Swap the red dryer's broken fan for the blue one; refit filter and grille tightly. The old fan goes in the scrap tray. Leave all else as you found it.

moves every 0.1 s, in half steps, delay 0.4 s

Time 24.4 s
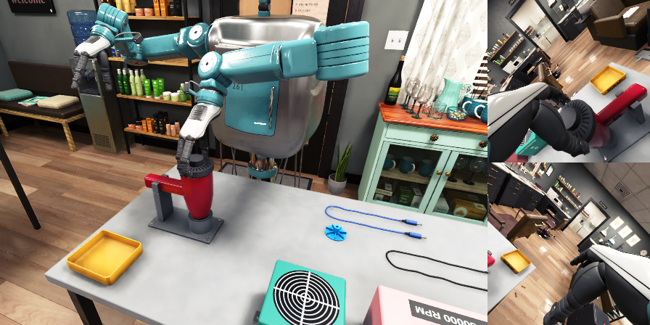C529 R398541433493597475473474407072t515488623i516605624m506544574e393530533 L473575389499600501523499597079t514499624i524406626m506406625e545511378

L500498500500398500500e452524531
L500500500500416500500
L500500500501444498500
L500500500
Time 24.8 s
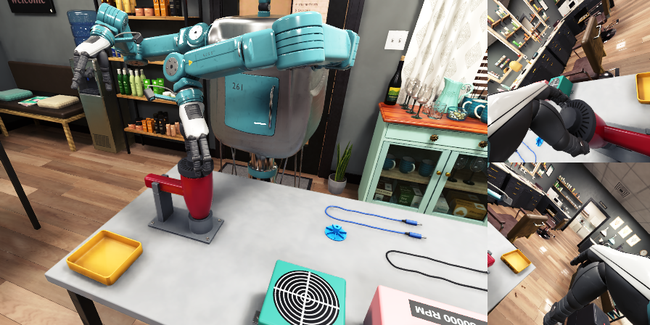C529 R398541433493597475473474407072t515488623i516605624m506544574e393530533 L473575389500600500446500584079t515499624i524406626m506406625e527509386

L502500501498494499500
hold
L500500500
Lt502479500i499510501m500509500
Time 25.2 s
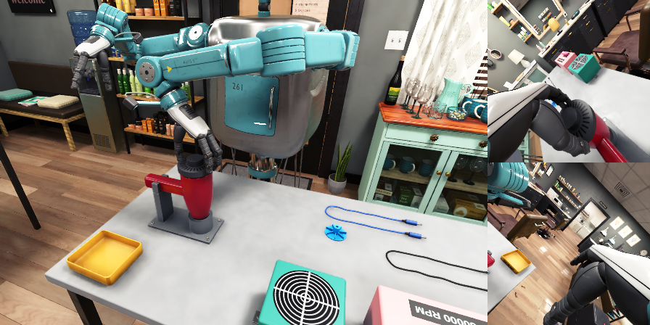C529 R398541433493597475473474407072t515488623i516605624m506544574e393530533 L473575388500600500411499546079t515499625i524406626m506406625e520513391

L500500500501502498500t500494500i500503500m500503500
Lt500501500i500499500m500499500
L500500500500502500500t500501500i500499500m500499500
L500498500500504500500t500501500i500498500m500498500
L500498500500506500500t500502500i500498500m500498500
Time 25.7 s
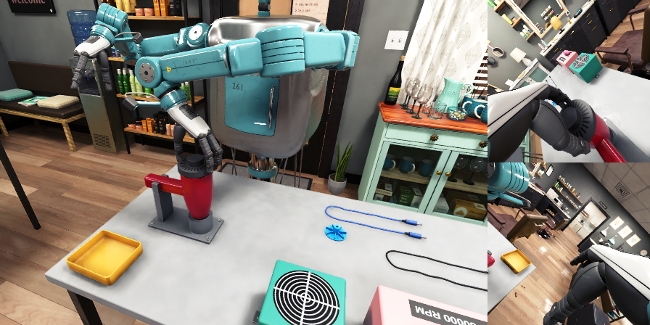C529 R398541433493597475473474407072t515488623i516605624m506544574e393530533 L473575389499600500411500546079t516500624i524406626m506406625e519513391

L500498500500512500500t500506500i500496501m500493500
L500498500500532500500t500508499i500493499m500492500
L500498500500558500500e519466489
L500498500500586500500e530452483
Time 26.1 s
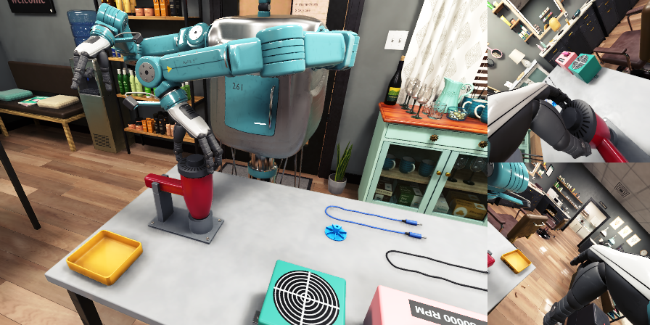C529 R398541433493597475473474407072t515488623i516605624m506544574e393530533 L473574389500600500412500548084t516502624i524404625m506404625e520513391

L500498500500602500500t499501500
L503500499500608500500
L501500498500610500500
L500500500500610500500
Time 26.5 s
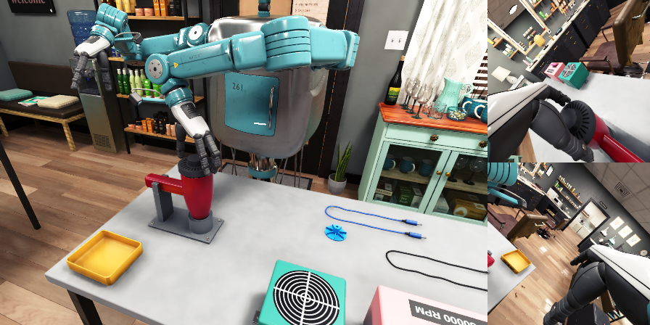C529 R398541433493597475473474407072t515488623i516605624m506544574e393530533 L473574388500600500431500572096t516510623i524400626m506396625e522510390

L499498502500610500500e587484466
L502500501501610498500
L500500500501610498500e597496473
L501502498502610501500e590494483
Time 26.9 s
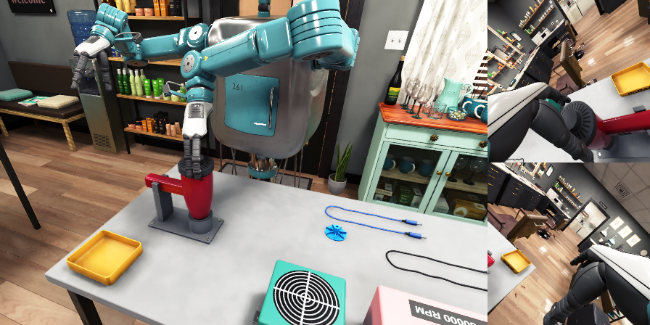C529 R398541433493597475474474407072t515488623i516605624m506544574e393530533 L473574388500600500502500600096t515510624i524400626m506396625e533503384

Re500496500 L501500498502606501500
L501500498502590501500
L498498499502574501500
L499502497502568501500
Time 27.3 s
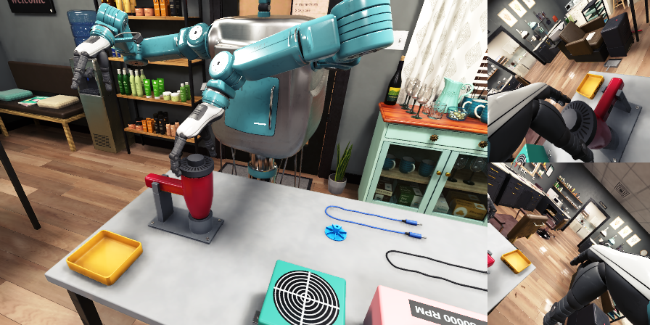C529 R398541433493597475474474407072t515488623i516605624m506544574e393530533 L473574389501600500573500568096t515510624i524400626m506396625e552501377

L497498496500566500500e509518495
L499498497500564500500e512552488
L500500500500564500500e507584486
L500502500500570500500e496598489
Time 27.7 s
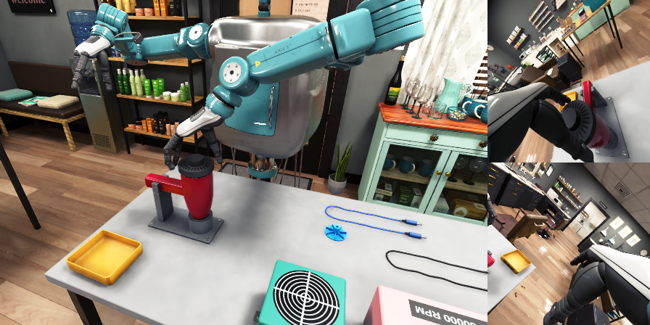C529 R398541433493597475474474407072t515488623i516605624m506544574e393529533 L473574389501600500599499512096t515510624i524400626m506396625e563499376

L500502500500586500500
L500502500500600500500
L499500502499608502500
L499500502499610502500
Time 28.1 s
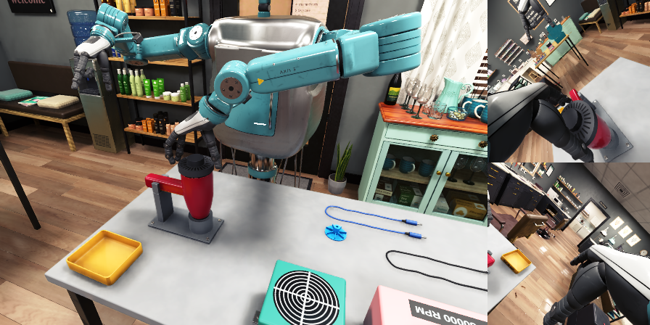C529 R398541433493597475473474407072t515488623i516605624m506544574e393530533 L473574388501600500594499467096t515510624i524400626m506396625e564508374

L500500500500612500500
L500500500498612499500e385490541
L500502500498612499500
L500502500496612500500e397482555
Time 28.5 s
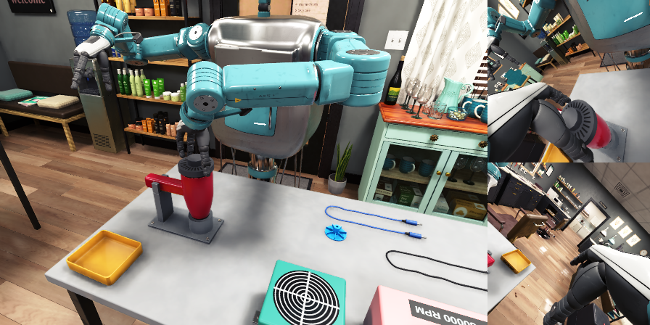C529 R398541433493597475473474407072t515488623i516605624m506544574e393530533 L473574388500600500550500413096t515510624i524400626m506396625e554522375

L500502500496612500500
L499500497496606500500e430480551
L499502497496592498500e450476540
L500500496496570498500e470472526
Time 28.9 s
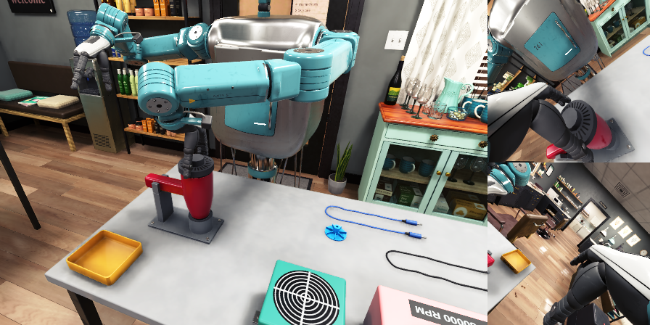C529 R398541433493597475473474407072t515488623i516605624m506544574e393530533 L473574389499600502472501404096t515510624i524400626m506396625e532522383

L501500498496538498500
L501500498
hold
hold
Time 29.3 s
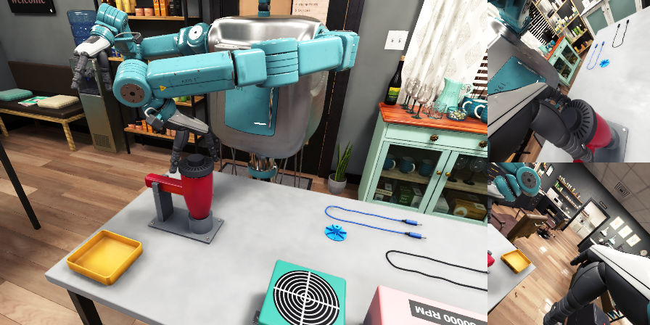C529 R398541433493597475473474407072t515488623i516605624m506544574e393530533 L473575389500600501417500445096t515510624i524400626m506396625e517519393

L500502500500498500500t500497501i500496499m500501500
Lt500493501i500500499m500505500
L500500500500496500500
L500500500499496502500i500503500m500505500
L500500500500494500500t500497500i500504500m500505500
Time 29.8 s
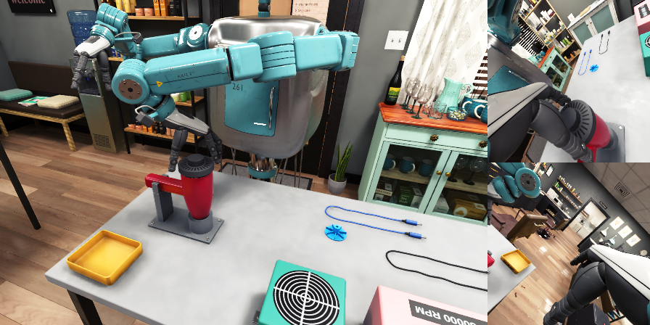C529 R398541433493597475474474407072t515488623i516605624m506544574e393530533 L473575388500600500411500454096t515510624i524400626m506396625e516516394

L500500500500488500500t500497500i500505500m500505500
L500500500500468500500t500496500m500505500
L500500500500444500500t500499500i500499500m500505500
L501500498500418500500t500492501i499504501
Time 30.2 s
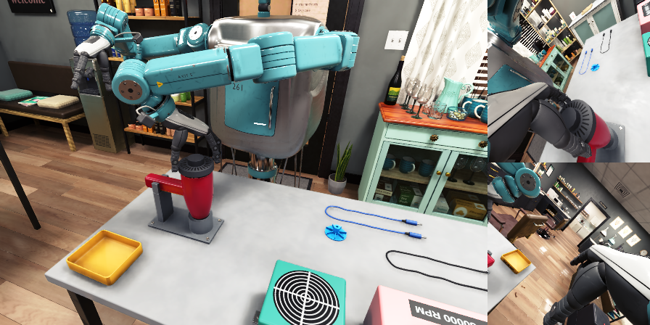C529 R398541433493597475473474407072t515488623i516605624m506544574e393530533 L473575389500600500412500452088t515503625i524401626m506400625e516517394

L498500499500400500500t501481501i499509501m500509500
L500500500500390500500t501472500i499514501m500513499
L500500500500388500500m500514499e600504443
L500498500501390503500t501473499i499514501m500515499
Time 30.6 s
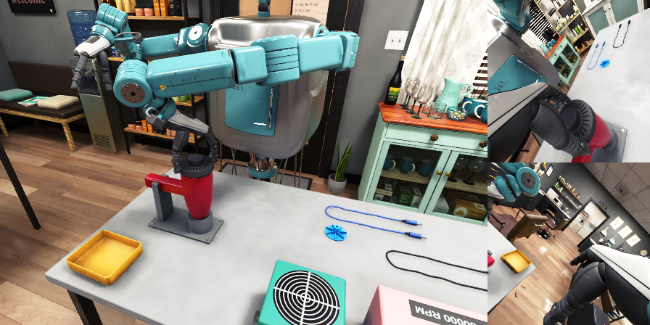C529 R398541433493597475474474407072t515488623i516605624m506544574e393530533 L473575389500600500425500433082t515502624i524404625m506405625e518518392

L500498500501390503500
L500500500502388501500e608486467
L500500500500390500500m499514499
L500500500500396500500
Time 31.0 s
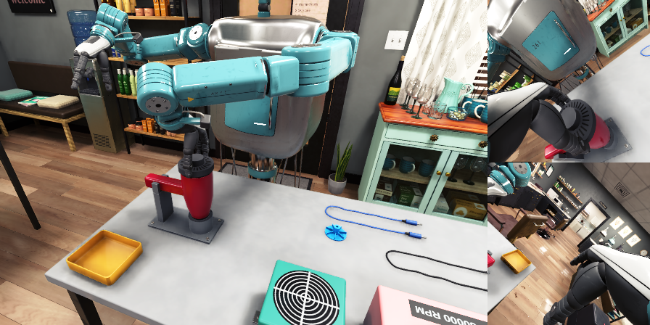C529 R398541433493597475474474407072t515488623i516605624m506544574e393530533 L473575388501600499491499400079t515499625i524405626m507405625e534520382

L500500500500404500500e557448496
L498500499502414501500
L498500499502424501500
L500500500502432501500
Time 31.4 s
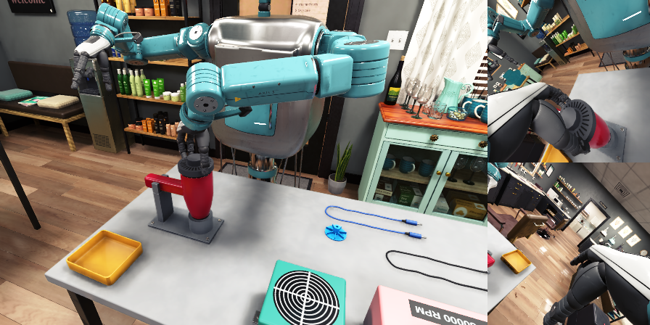C529 R398541433493597475474474407072t515488623i516605624m506544574e393529533 L473575388501600499565499424079t515499625i524405626m507405625e556517375

L499500502500434500500e501478503
L499500502500430500500e504528497
L498500499500422500500e497544492
L499500497500412500500
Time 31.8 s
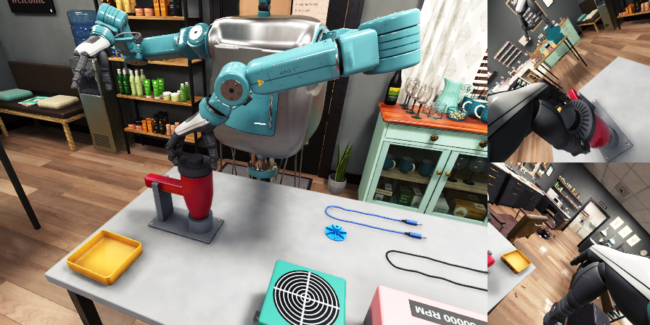C529 R398541433493597475473474407072t515488623i516605624m506544574e393529533 L473575388501600500597499477079t515499625i524405626m506405625e564506375

L498498499500400500500
L498498499499392502500
L498498499499390502500e407504518
L499498497500388500500e401494526
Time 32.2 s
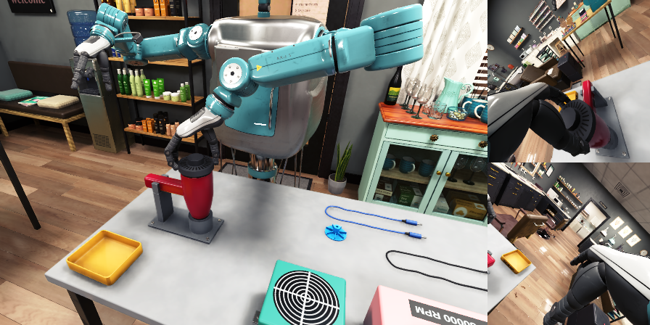C529 R398541433493597475474474407072t515488623i516605624m506544574e393530533 L473575389501600500597499526079t515499625i524405626m506405625e564507375

L499498497500388500500e400496534
L498498499498388499500
L500500500499390497500e414504541
L500500500501390498500e423484546
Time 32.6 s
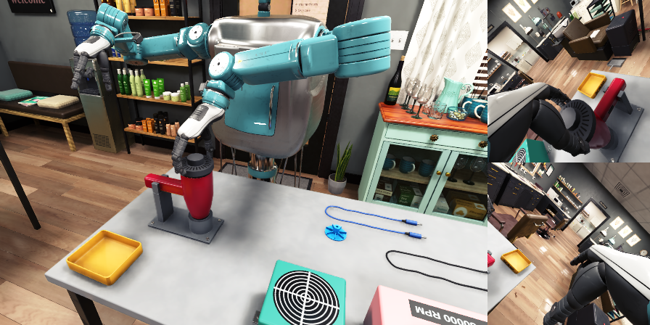C529 R398541433493597475473474407072t515488623i516605624m506544574e393530533 L473574389500600501554500584079t515499625i524406626m506406625e550509376

L500498500500388500500e432484545
L500498500497396501500e449518533
L500498500498414499500
L502502501500440500500
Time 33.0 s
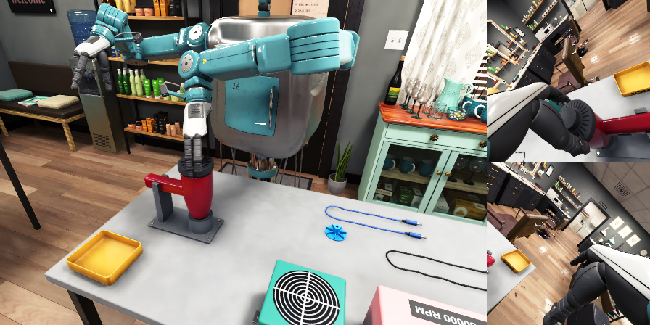C529 R398541433493597475473474407072t515488623i516605624m506544574e393529533 L473574388500600501477499597079t515499625i524406626m506406625e531510383

L500500500500470500500
hold
hold
hold
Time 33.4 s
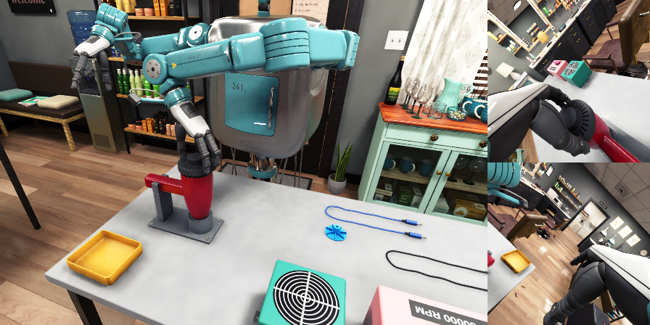C529 R398541433493597475473474407072t515488623i516605624m506544574e393529533 L473574388500600500418500557079t515499625i524406626m506406625e521512391

hold
hold
hold
L500496500
L500492500
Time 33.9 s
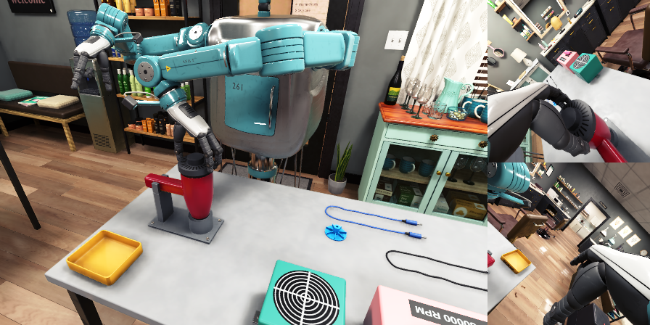C529 R398541433493597475473474407072t515488623i516605624m506544574e393529533 L473574389500600500411500546079t515499625i524406626m506406625e519513392

L500488500
L500488500
L500490500
hold
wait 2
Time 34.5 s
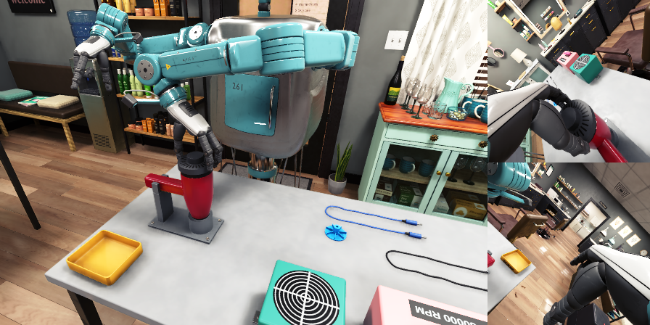C529 R398541433493597475473474407072t515488623i516605624m506544574e393529533 L473573389500600500411500546079t515499625i524406626m506406625e519512391

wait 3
R521504488t500505501i499495501 L500476500500502500500e501472503
R546508473503498499500t500511501i499489501 L503452499500506500500e505452503
R572512456504492500500t500512501i500488501 L518428495500516500500
R587514446509488500500t500513500i500487500 L537424491500526500500e545404493
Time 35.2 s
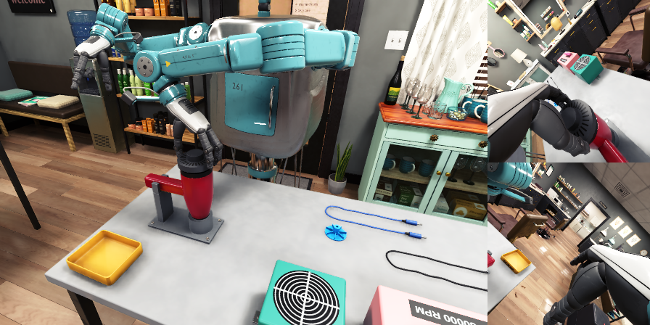C529 R398541433493597475473474407072t515488623i516605624m506544574e393529533 L473572388500600500411500546079t515499625i524406626m506406625e520512391

R598518442511488501500t500512500i500487500 L569460486500532500500e569398486
R599518441512486499500t500513500i500487500 L590508483500536500500e584426476
R599520441510486498500t500514500i500487500 L593552482503538499500e583476464
R599520441510486498500t500512500i500488500 L581576483501538498500
